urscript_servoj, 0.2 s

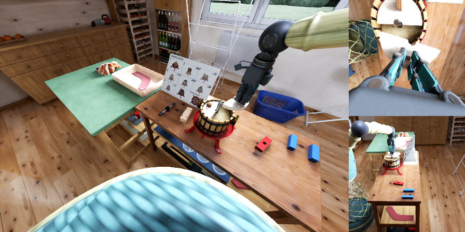R joints 139 28 54 113 -52 -70 -1, 626 -41 1041, 0 0 -100, 90 -43 0, 15. Torso joints 528. Camera 120 37 1375, 59 32 -74, 47 -88 0
servoj([2.4219, 0.4879, 0.9450, 1.9642, -0.9063, -1.2136, -0.0157])
rq_move(220)
set_torso([0.528])

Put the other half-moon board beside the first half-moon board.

servoj([2.3931, 0.4682, 0.9922, 1.9854, -0.9247, -1.2099, -0.0952])
rq_move(237)
